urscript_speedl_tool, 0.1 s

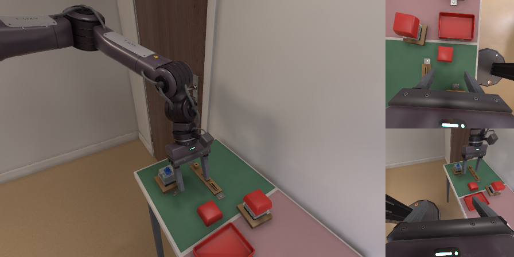R -50 309 89, -17 65 74, 95 -10 31, 110. L 11 428 369, 17 95 -27, -85 0 -52, 72. Camera 529, 1 56 83, 100 -2 0

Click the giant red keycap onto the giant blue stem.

speedl(in_tool([0.000, -0.001, 0.000, 0.00, 0.00, 0.00]), a=5) # right
rq_move(0) # right
speedl(in_tool([0.143, -0.050, 0.113, -0.02, -0.01, 0.06]), a=5) # left
rq_move(87) # left
